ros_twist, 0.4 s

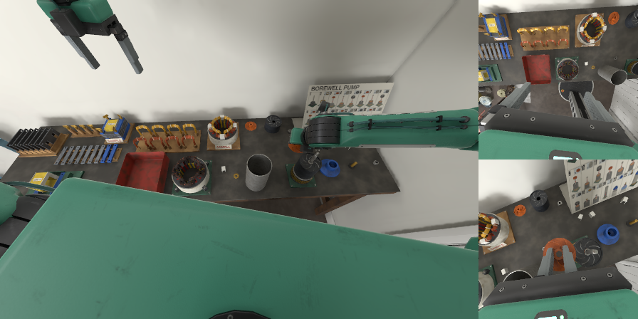R 520 -148 259, 51 0 -86, 1 -100 0, 19. L 460 386 525, 0 0 -100, 0 -100 0, 110. Base. Camera 121 13 749, 49 9 -86, 18 -98 0

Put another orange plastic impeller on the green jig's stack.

right_twist: {linear: {x: -0.018, y: -0.174, z: 0.004}, angular: {x: 0.01, y: 0.00, z: 0.53}}
right_gripper: {position: 0.009}
left_twist: {linear: {x: -0.001, y: -0.003, z: 0.001}, angular: {x: 0.00, y: 0.00, z: 0.00}}
left_gripper: {position: 0.110}
cmd_vel: {linear: {x: 0.000, y: 0.000}, angular: {z: 0.000}}
